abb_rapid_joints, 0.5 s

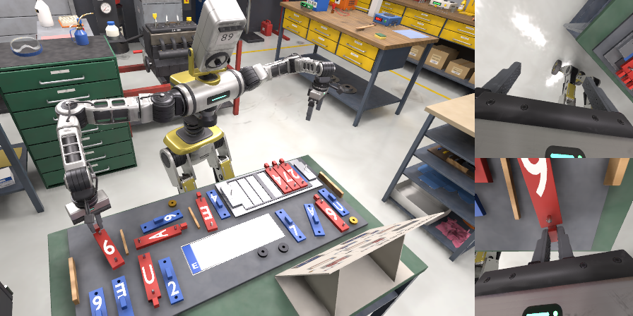R joints 81 114 -90 100 -88 82 -13, 222 -592 57, 0 0 -100, -3 -100 0, 14. L joints 145 89 -125 118 101 -107 44, 319 399 184, 0 0 -100, 24 -97 0, 110. Torso joints 388. Base. Camera 930 -695 860, -54 55 -63, 67 74 7
T_ROB_R: MoveAbsJ [80.8,113.7,-89.6,99.8,-87.9,81.5,-12.6], vmax, fine, tool0;
T_ROB_R: g_MoveTo 13.7;
T_ROB_L: MoveAbsJ [144.8,88.8,-124.6,117.5,100.7,-107.3,44.2], vmax, fine, tool0;
T_ROB_L: g_MoveTo 110.0;
Set_torso [388.0];
Set_base [0.0,0.0,0.0];

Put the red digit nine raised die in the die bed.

T_ROB_R: MoveAbsJ [82.7,113.1,-79.5,121.9,-86.3,91.4,12.2], vmax, fine, tool0;
T_ROB_R: g_MoveTo 0.0;
